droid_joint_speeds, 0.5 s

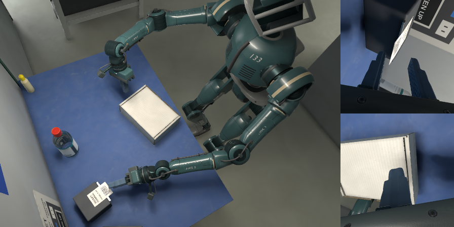R joints 73 31 -60 68 -95 94 12, 574 -168 158, -2 33 -94, 37 -87 -31, 0. L joints 58 18 -60 43 9 -8 -34, 786 181 86, 94 -22 -27, 29 6 95, 35. Torso joints 382. Base. Camera 768 428 1136, -29 -36 -89, -88 47 9

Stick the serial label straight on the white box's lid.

[0.00, 0.00, 0.00, 0.00, 0.00, 0.00, 0.00, 1.00, 0.14, -0.20, -0.14, -0.50, 0.07, 0.27, 0.03, 0.68, 0.000, 0.000, 0.000, 0.000]
